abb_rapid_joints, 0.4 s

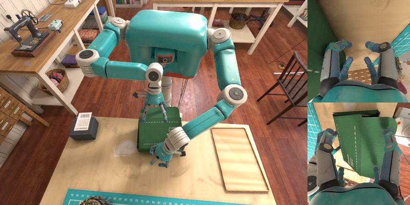R joints 90 23 -73 102 -109 87 129, 424 27 1082, 34 7 -94, -81 54 -25, 126, tips 0 -73 123, 73 0 123, 0 72 123, -73 0 123. L joints 70 30 -69 65 -98 56 101, 603 75 958, 25 -37 -89, 58 79 -17, 46, tips 0 30 123, 30 0 123, 0 -30 123, -30 0 123. Torso joints 541. Base. Camera 775 121 1683, -56 -16 -81, -24 97 -2
T_ROB_R: MoveAbsJ [90.1,23.0,-73.4,102.2,-108.8,87.5,129.1], vmax, fine, tool0;
T_ROB_R: g_MoveTo 126.1;
T_ROB_R: Set_thumb [0.0,-72.7,122.9];
T_ROB_R: Set_index [72.8,0.0,123.2];
T_ROB_R: Set_middle [0.0,72.5,122.7];
T_ROB_R: Set_ring [-72.6,0.0,123.3];
T_ROB_L: MoveAbsJ [70.5,29.7,-69.5,64.7,-97.8,56.5,101.4], vmax, fine, tool0;
T_ROB_L: g_MoveTo 46.4;
T_ROB_L: Set_thumb [0.0,29.6,123.1];
T_ROB_L: Set_index [29.6,0.0,123.1];
T_ROB_L: Set_middle [0.0,-30.2,123.4];
T_ROB_L: Set_ring [-29.6,0.0,122.9];
Set_torso [541.2];
Set_base [0.0,0.0,0.0];

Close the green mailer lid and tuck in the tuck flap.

T_ROB_R: MoveAbsJ [91.1,24.5,-74.6,114.5,-115.7,90.1,140.3], vmax, fine, tool0;
T_ROB_R: Set_thumb [0.0,-73.5,123.4];
T_ROB_R: Set_index [72.7,0.0,123.2];
T_ROB_R: Set_middle [0.0,73.4,122.8];
T_ROB_R: Set_ring [-72.7,0.0,123.5];
T_ROB_L: MoveAbsJ [70.5,29.6,-69.5,64.5,-97.8,56.4,101.3], vmax, fine, tool0;
T_ROB_L: Set_index [30.1,0.0,122.7];
T_ROB_L: Set_middle [0.0,-30.8,123.5];
T_ROB_L: Set_ring [-30.3,0.0,123.6];
